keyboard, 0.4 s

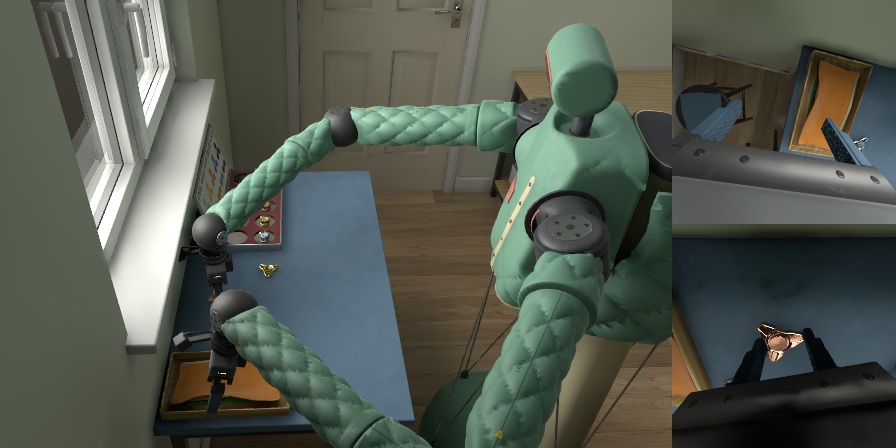R -288 1150 1137, -1 100 0, -28 0 96, 51. L -217 1005 739, -26 96 -1, -5 0 100, 110. Base. Camera 1217, 1 63 78, 100 -2 0

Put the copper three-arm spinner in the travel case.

R> d11 r7 w74 e7 x10
